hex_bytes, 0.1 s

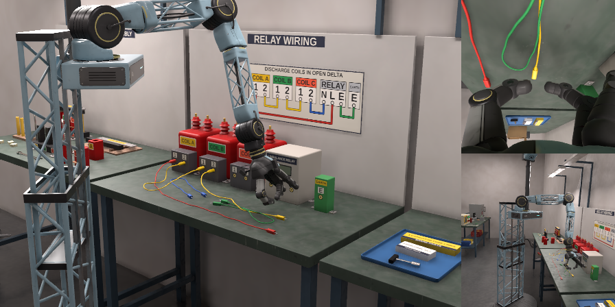R 162 698 2046, 34 93 -15, 55 -7 83, 21, tips 0 -23 158, 30 125 157, 0 21 160, -30 124 158. Base. Camera 763, 0 24 97, 100 0 0

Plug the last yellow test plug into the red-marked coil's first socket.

7D77F28AF82F7F8877DC0800800800800800800800800800800800800800800800
